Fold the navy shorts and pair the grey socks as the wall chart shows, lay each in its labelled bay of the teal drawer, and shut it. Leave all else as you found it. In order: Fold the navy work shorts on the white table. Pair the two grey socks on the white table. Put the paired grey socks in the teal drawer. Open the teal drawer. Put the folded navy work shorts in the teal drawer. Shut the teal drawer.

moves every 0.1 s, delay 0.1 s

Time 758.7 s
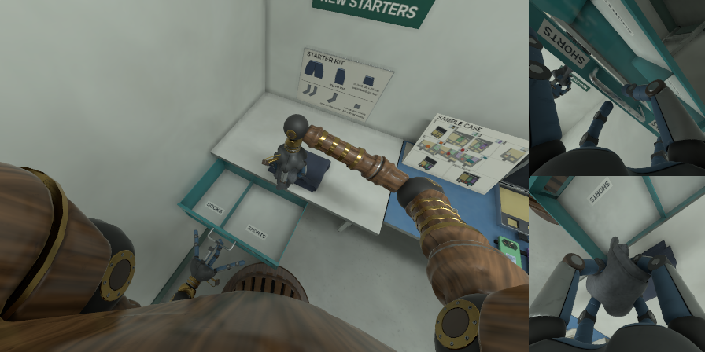C558 R520687367500600500537500593041t500470678i530500678m500530678r471500679e608631312 L440754305550505587498600496030t500525679i646500658m500476679r356500659e434663197 E510558

R474499506 L495500491
R474499506 L496499491
R474499506501501501500 L496499491
R474499506e480496512 L496500492
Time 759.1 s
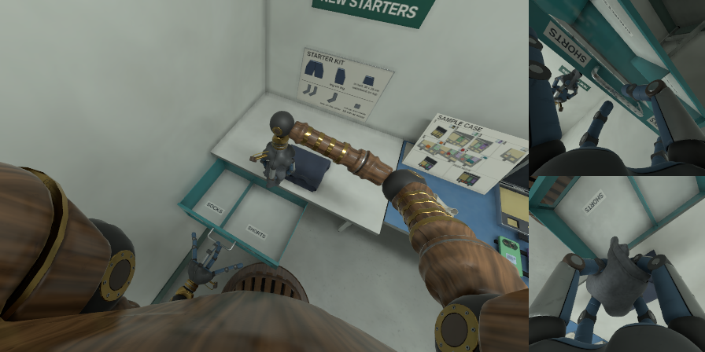C558 R508687371500600499538501592041t500470678i530501678m500530678r471500679e599630318 L438754302550505587498600496030t500525679i646500658m500476679r356500659e434662196 E510558

R474499506e480494512 L496500492
R475499507e479495511 L496499491
R475499507501500501500e479497510 L495499491
R474499507e479496510 L495499492
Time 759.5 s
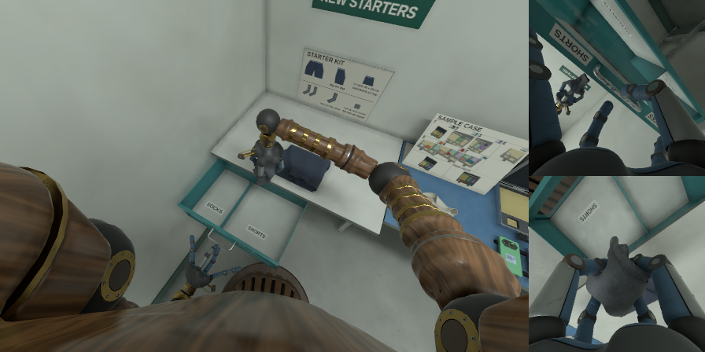C558 R497687374499600500539501592041t500470678i530500678m500530678r471500679e589628323 L436754298550505587498600496030t500525679i646500658m500476679r356500659e433662195 E510558

R474499507501501501500e478495510 L496499492
R475499507 L497500492
R475499507 L498500495
R475499507502500501500 L500499498
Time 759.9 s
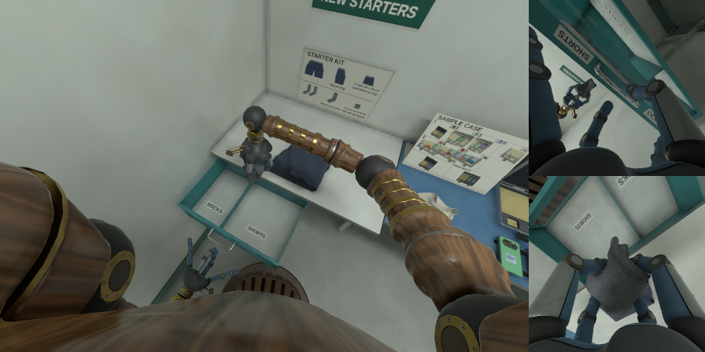C558 R485687378499600500540500592041t500470678i530500678m500530678r471500679e579626328 L435754295550505587498600495030t500525679i646500658m500476679r356500659e433661194 E510558

R475499507
R476499507501501501500
R476499508e477491507
R475499508e476490507
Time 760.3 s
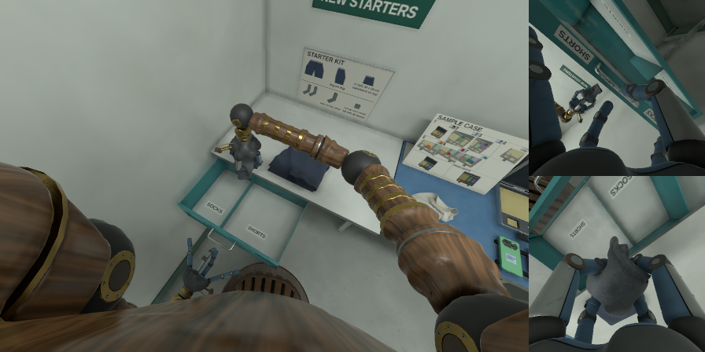C558 R475687381498600501541500591041t500470678i530500678m500530678r471500679e568624331 L435754295550505587498600496030t500525679i646500658m500476679r356500659e433661193 E510558

R475499508501500501500e475492506
R475500508e475493504
R476499509501501501500e475492504
R476499508501501501500
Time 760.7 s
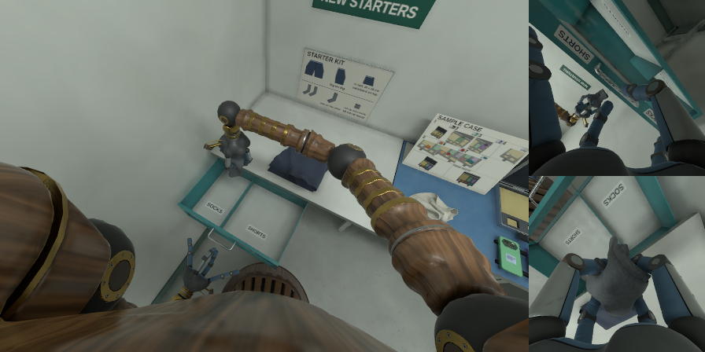C558 R462688386497600501541500591041t500470678i530500678m500530678r471500679e557620334 L435754295550505587498600496030t500525679i646500658m500476679r356500659e433661193 E510558

R476500508e472497499
R476499508
R476500508501501501500
R476499509
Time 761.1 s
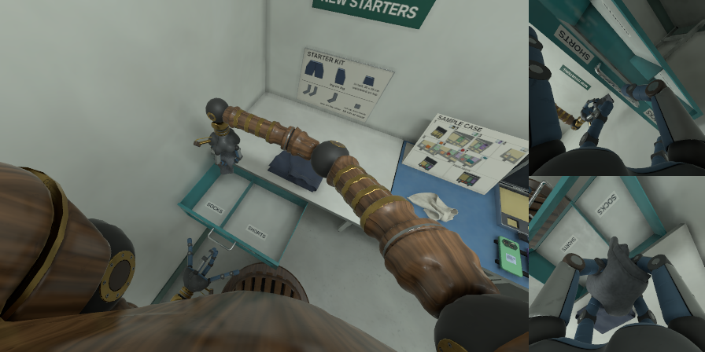C558 R451688390497600501542500591041t500470678i530500678m500530678r471500679e544617334 L435754295550505587498600496030t500525679i646500658m500476679r356500659e433661193 E510558

R479500508
R483500506502500501500
R488499505
R493499503
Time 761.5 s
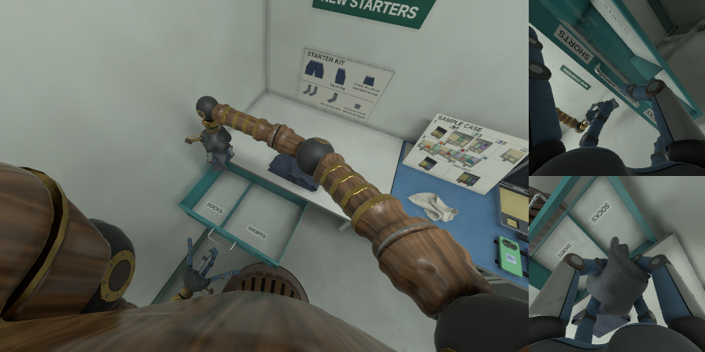C558 R442688394496600502542500591041t500470678i530500678m500530678r471500679e532613334 L435754295550505587498600496030t500525679i646500658m500476679r356500659e434661193 E510558

R497499500
R500499499
hold
hold
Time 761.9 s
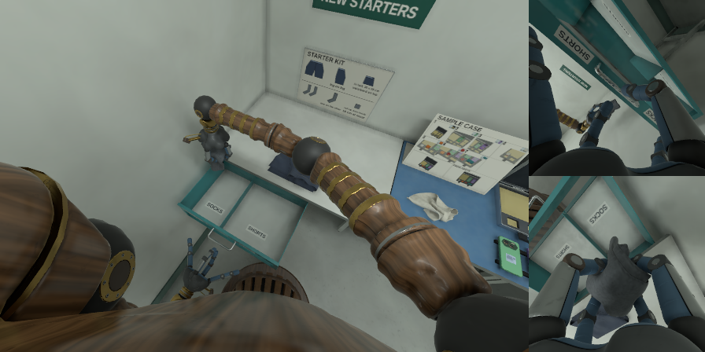C558 R441688395496600503542499591041t500470678i530500678m500530678r471500679e529612333 L435754295550505587498600496030t500525679i646500658m500476679r356500659e433661193 E510558

hold
hold
L501500499
R502499499
hold
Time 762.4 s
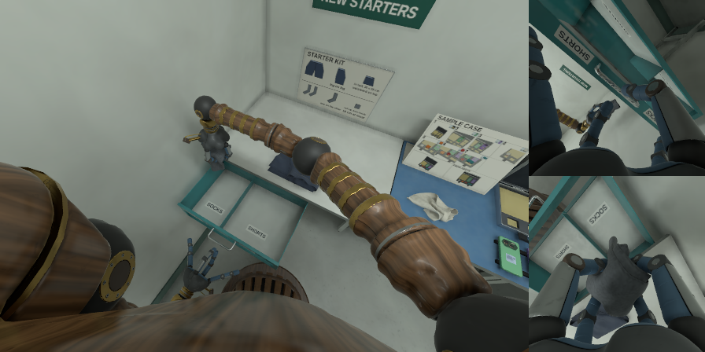C558 R441688395496600503542499591041t500470678i530500678m500530678r471500679e530612333 L435754295550505587498600496030t500525679i646500658m500476679r356500659e433661193 E510558

hold
R501498498
hold
hold
hold
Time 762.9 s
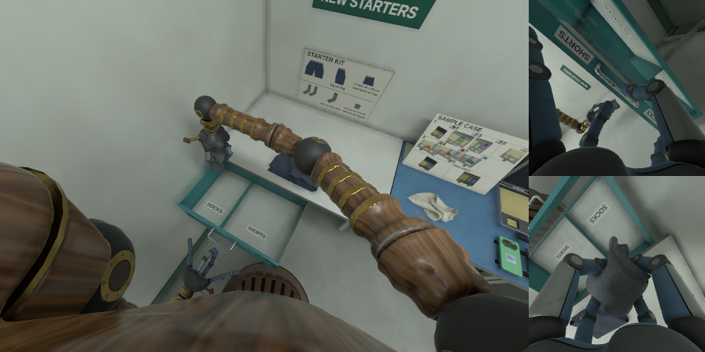C558 R441688395496600503542499591041t500470678i530500678m500530678r471500679e530612333 L435754295550505587498600496030t500525679i646500658m500476679r356500659e433661193 E510558

hold
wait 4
R501499499
R501502499 L501502499
R501506499e498505501 L501507499e498507500
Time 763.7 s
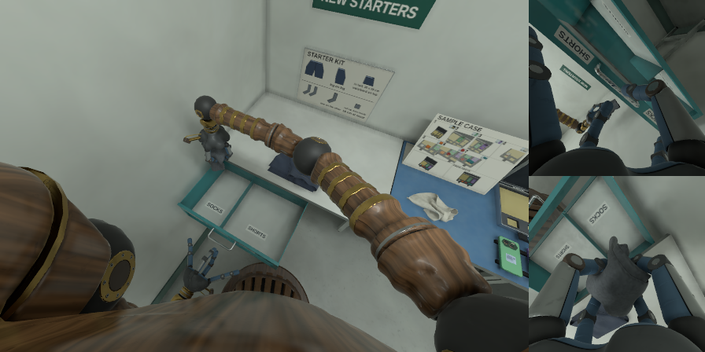C558 R441688395496600503542499591041t500470678i530500678m500530678r471500679e530612333 L435754295550505587498600496030t500525679i646500658m500476679r356500659e433661193 E510558

R501511498e499511501 L500512500e498513498
R501516499e499517501 L500516500e499518498
R501520499e497520500 L501520499e499521501
R501524499e497522499 L501524499e499523504
